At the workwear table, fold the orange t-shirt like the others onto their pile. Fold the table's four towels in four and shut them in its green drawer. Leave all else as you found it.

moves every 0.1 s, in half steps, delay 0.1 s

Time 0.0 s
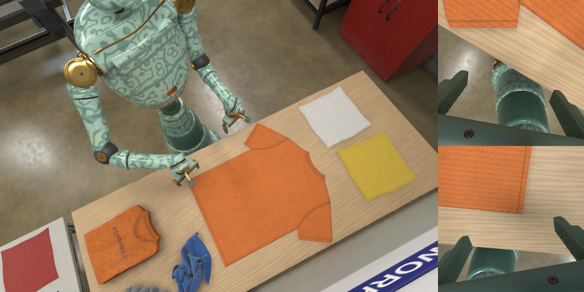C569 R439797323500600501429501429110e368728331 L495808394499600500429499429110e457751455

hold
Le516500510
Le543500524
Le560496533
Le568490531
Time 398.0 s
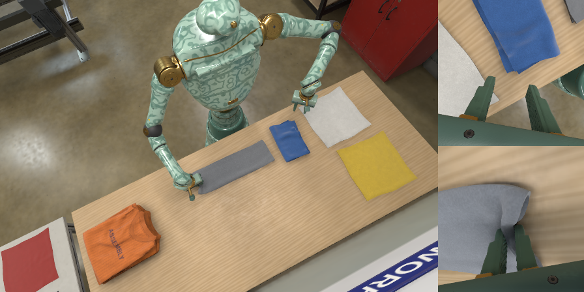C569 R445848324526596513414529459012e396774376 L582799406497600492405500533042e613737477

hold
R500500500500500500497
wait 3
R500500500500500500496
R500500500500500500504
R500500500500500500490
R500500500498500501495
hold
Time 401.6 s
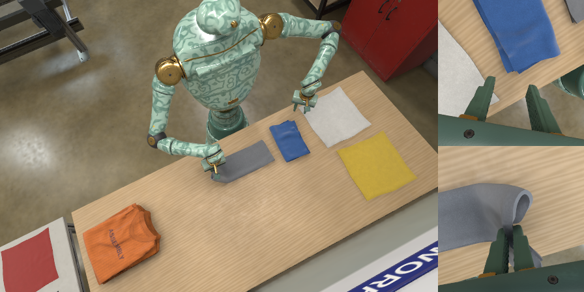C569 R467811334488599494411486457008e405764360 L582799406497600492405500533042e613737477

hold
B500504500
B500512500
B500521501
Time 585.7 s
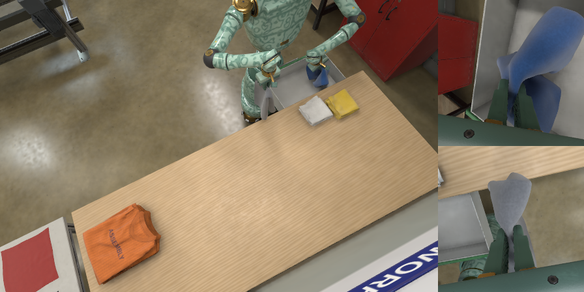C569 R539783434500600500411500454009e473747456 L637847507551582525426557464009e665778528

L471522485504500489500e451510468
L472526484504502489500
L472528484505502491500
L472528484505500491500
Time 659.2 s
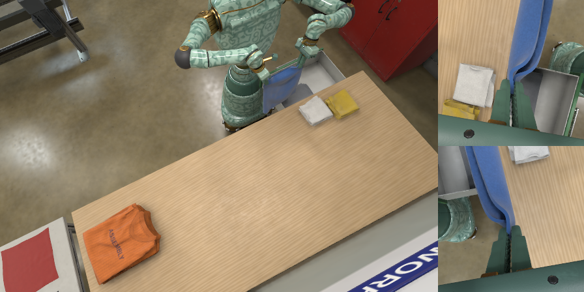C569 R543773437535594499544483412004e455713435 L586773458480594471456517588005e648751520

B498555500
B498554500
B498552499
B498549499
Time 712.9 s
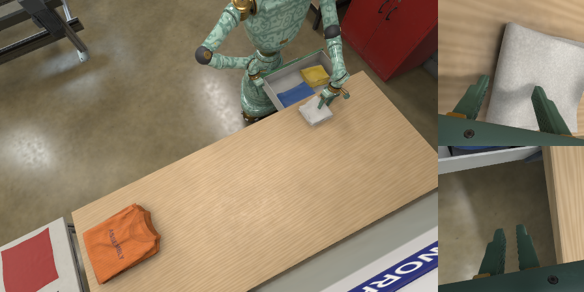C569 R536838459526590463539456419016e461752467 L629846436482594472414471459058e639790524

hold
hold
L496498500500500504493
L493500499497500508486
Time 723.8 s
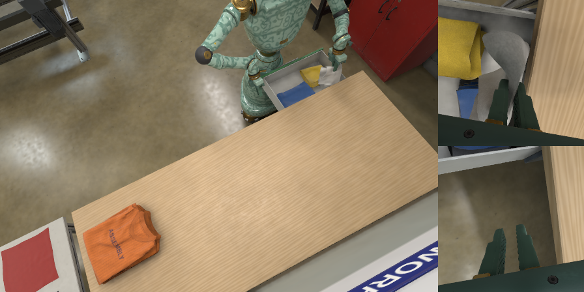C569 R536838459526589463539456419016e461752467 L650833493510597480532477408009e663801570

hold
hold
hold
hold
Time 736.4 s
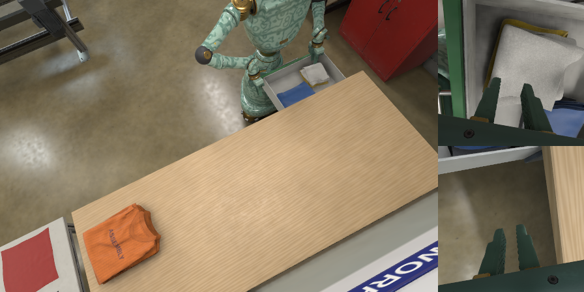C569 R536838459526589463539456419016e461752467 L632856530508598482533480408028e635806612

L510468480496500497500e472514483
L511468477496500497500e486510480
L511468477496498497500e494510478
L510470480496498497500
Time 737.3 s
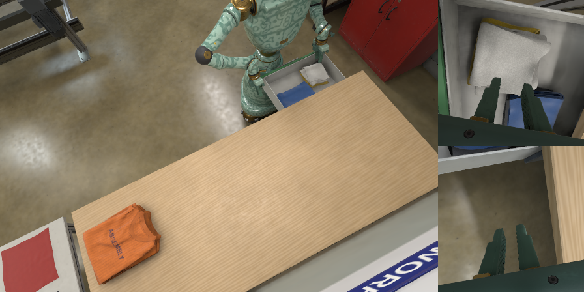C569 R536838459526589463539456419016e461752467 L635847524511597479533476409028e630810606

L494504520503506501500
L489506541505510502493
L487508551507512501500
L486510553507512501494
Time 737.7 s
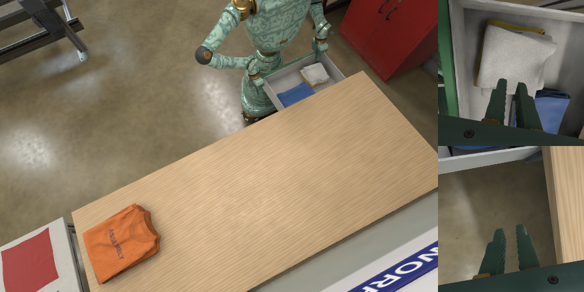C569 R536838459526589463539456419016e461752467 L633847529509598481528479406013e632807612

L486510553507512501500e516474543
L486508553509512500500e519472540
L487506546507510501500
L489506541505510502495
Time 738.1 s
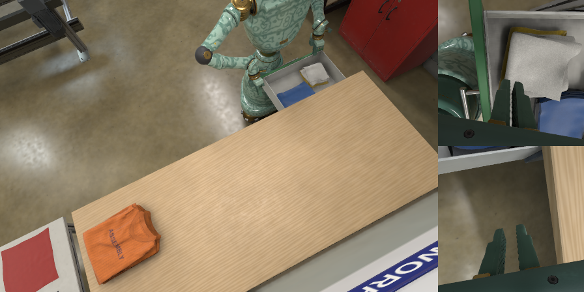C569 R536838459526589463539456419016e461752467 L631849541507599485520484403005e635801621

L490508538504508500500
L489506537504508500500
L487506537503510501500
L489508537503510501500
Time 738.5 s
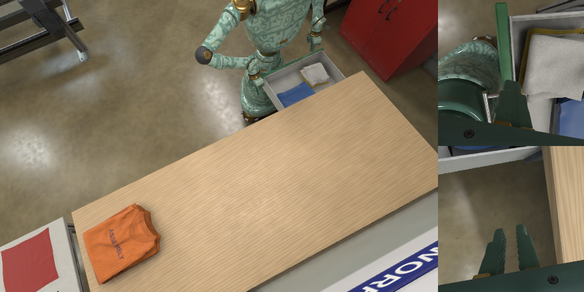C569 R536838459526589463539456419016e461752467 L628851549506599488513487402000e637795628

L486520536500506500500
L485532534497502499500
L490536520496500497500e510482515
L498534505495500498500
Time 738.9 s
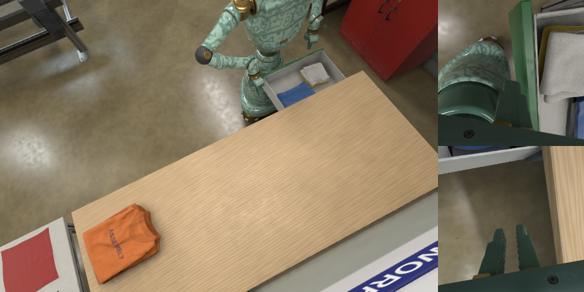C569 R536838459526589463539456419016e461752467 L625856556506599487509487401000e639790633

L501534497495500498500
L501532497494500496500
L499520498
L500506500
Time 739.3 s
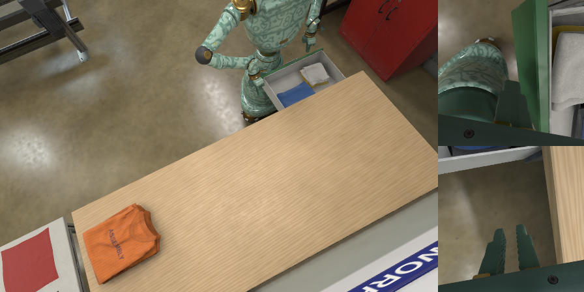C569 R536838459526590463539456419016e461752467 L625863556508598483509483402000e639790633

hold
hold
L505500493497500499500
L508502485495500498500
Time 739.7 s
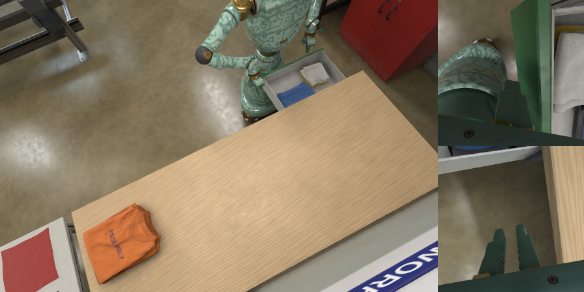C569 R536838459526589463539456419016e461752467 L626864555509598482509482402000e639790632

L509502482
L510500480495500498500
L513500472492498497500
L517502465491498495500e506514484
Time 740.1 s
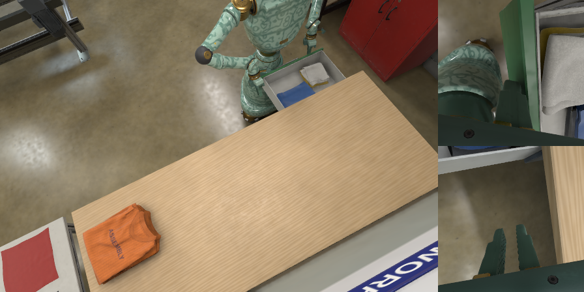C569 R536838459526589463539456419016e461752467 L628864551510597479509478403000e640792631

L519502457489498496500e508516480
L519502457489498496500e505514482
L519500457488498494500e503514483
L518500460488498494500
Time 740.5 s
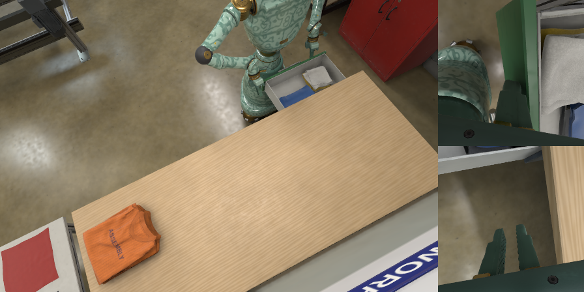C569 R536838459526589463539456419016e461752467 L632864542514595471510470405000e641795627

L520500459488498497500
L520500459489498496500
L520500459489498496500
L519500462489498496500
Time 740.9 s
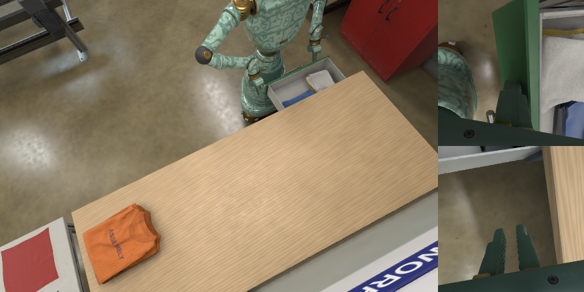C569 R536838459526589463539456419016e461752467 L636865534517592464510462408000e641798623

L519500462489498496500
L519500462489498496500e507512479
L519500462489498496500e509512478
L518500460490498498500e505512478
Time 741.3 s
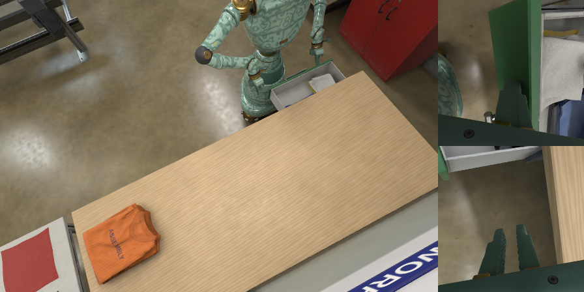C569 R536838459526589463539456419016e461752467 L640865525520588457511455411000e642801618

L519500462492496497500e500512478
L519500462491496495500
L521500461489498496500
L521500461489498496500
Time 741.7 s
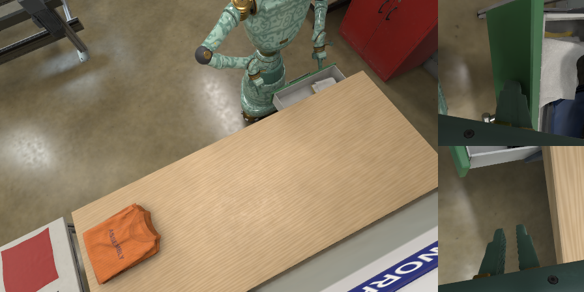C569 R536838459526589463539456419016e461752467 L644865517523585452512449415000e642803614

L521500461489498496500
L519502462489498496500
L519500462490498498500e506510475
L519500462492498497500e508510474
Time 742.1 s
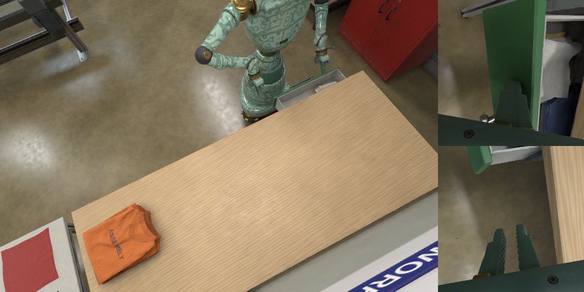C569 R536838459526589463539456419016e461752467 L648865509525580446512442419000e642806609

L519500462492498497500e503510474
L518500464492498497500e502508477
L517502467492498497500e502506477
L517502467492498497500
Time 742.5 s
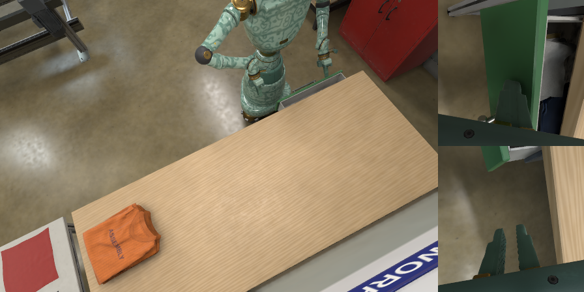C569 R536838459526589463539456419016e461752467 L652865501528577442512437423000e643807603

L517502467493498499500
L517502467493498499500
L517500465495498498500
L516500468495498498500
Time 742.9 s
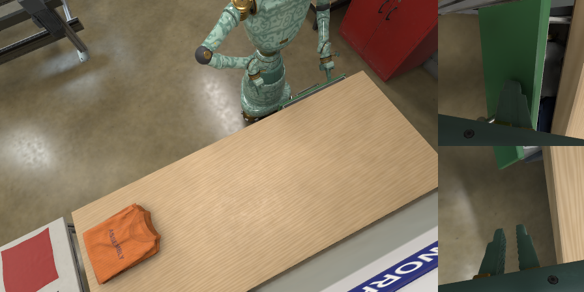C569 R536838459526589463539456419016e461752467 L656866494530573439512434426000e643809598

L512500474495498498500
L509500482
L508500485497500499500
L507500488
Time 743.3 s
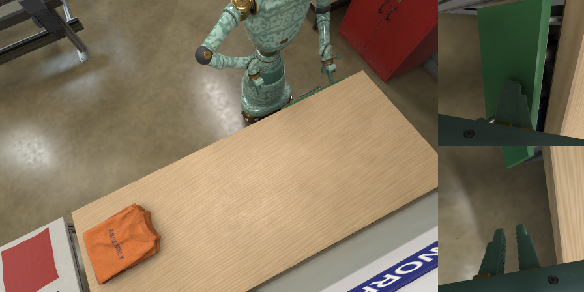C569 R536838459526589463539456419016e461752467 L658866489531571437512431428000e642810594

L505500491
Le508498498
hold
hold
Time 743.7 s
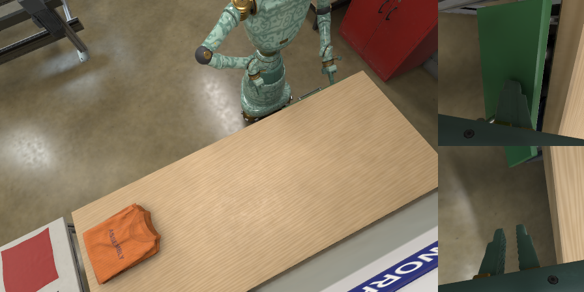C569 R536838459526589463539456419016e461752467 L658866488531571437512431428000e643810594

L504500494
L506500488
L506500486
L506500486
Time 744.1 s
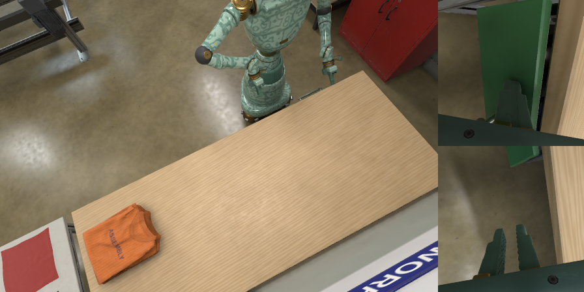C569 R536838459526589463539456419016e461752467 L659866487531571437512431428000e644810592

L506500486
L507500488
L505500491
hold
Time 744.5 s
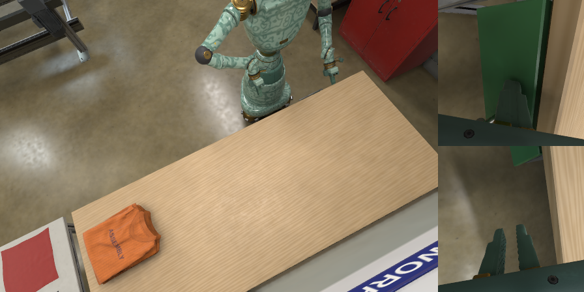C569 R536838459526589463539456419016e461752467 L660866484531571437512431428000e644810590

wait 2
L501500497
L502500495
hold
L503500496
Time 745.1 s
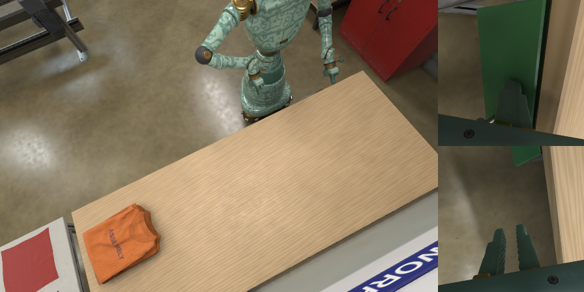C569 R536838459526589463539456419016e461752467 L661866484531571437512431428000e644810589

hold
hold
L501500497
L502500495
hold
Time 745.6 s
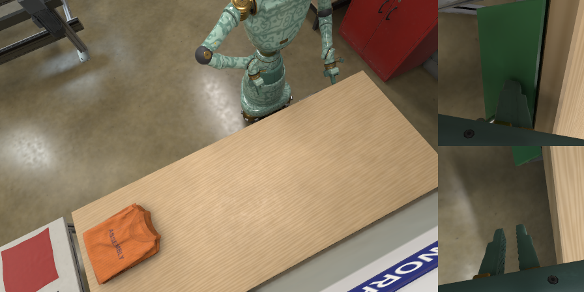C569 R536838459526589463539456419016e461752467 L661866483531571437512431428000e644810588

hold
L504500494
hold
L505500491
hold
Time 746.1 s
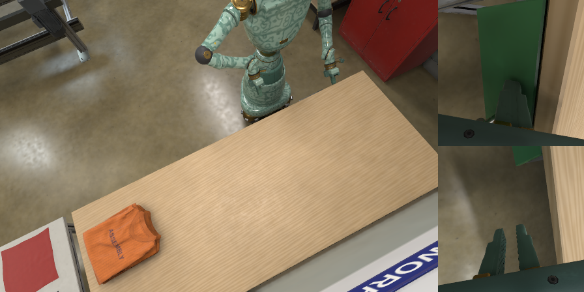C569 R536838459526589463539456419016e461752467 L661866483531571437512432428000e644811588

hold
R502500499500500500520 L492496520
R502500499500500500539 L478492546e495494549
L469490564
R499498503500500500514 L469488564498500501528
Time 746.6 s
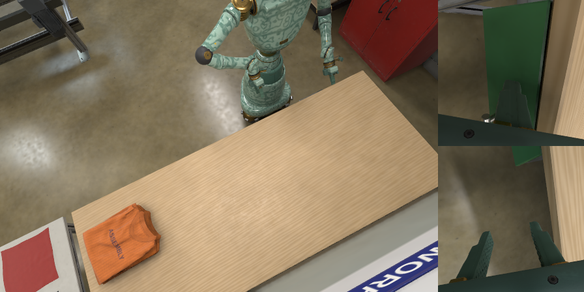C569 R537838459526589463539456419055e461752466 L658865489531571437512431428000e643809596

L473488555501500502500
R500500500500500500514 L476488547503500501540
L477488544505500502527e496486538
R500500500500500500513 L477488544505500502539e501486535
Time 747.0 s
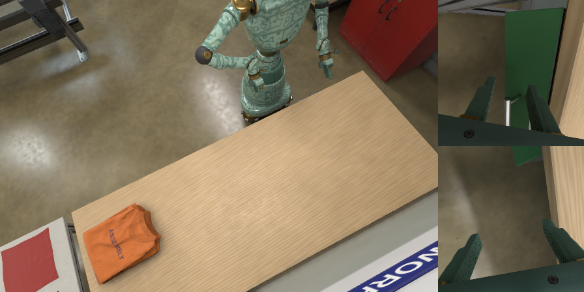C569 R537838459526589463539456419083e461752467 L652862501530572438512432428055e641807607

L480488545505500502500e498486537
R500500500500500500514 L479488544505500502528
L479486544506500504500
L480486541
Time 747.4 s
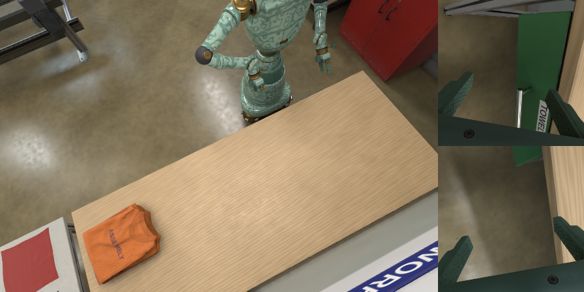C569 R537838459526589464539456419110e461752466 L647859510529575441513435425110e639804615

L487492524503500501500
L497498508
hold
hold
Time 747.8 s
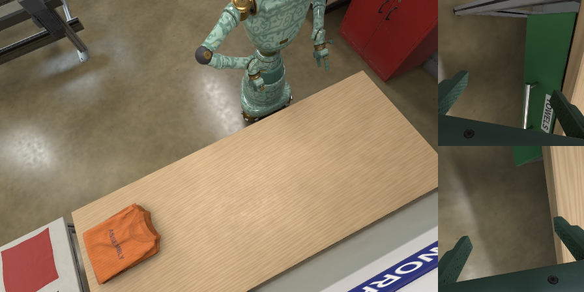C569 R536838459526589464539456419110e461752467 L646858515528577442514437424110e638802618

hold
hold
hold
hold
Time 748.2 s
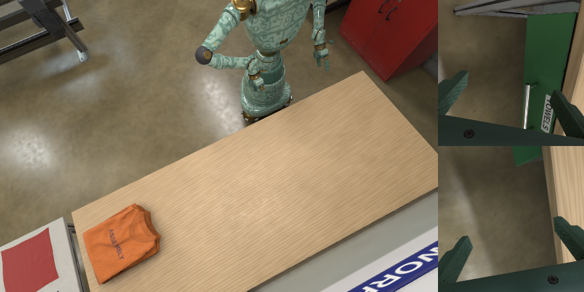C569 R537838459526589464539456419110e461752466 L646858515528577442514437424110e638802617

hold
hold
hold
hold
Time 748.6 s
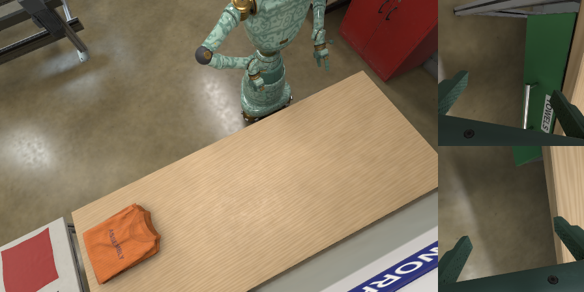C569 R537838459526589464539456419110e461752466 L646858515528577442514437424110e638802617

done
